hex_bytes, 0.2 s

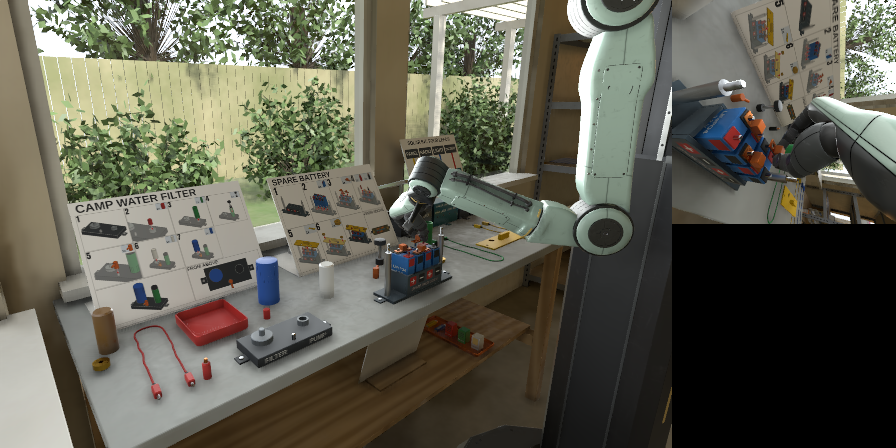R 218 345 1054, 48 78 39, -60 -3 80, 2, tips 20 42 149, 21 73 150, 9 53 78, -13 51 69. Base. Camera 481, 0 28 96, 100 1 0

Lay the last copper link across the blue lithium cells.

817803817800800800FFF800800800800800800800800800800800800800800800
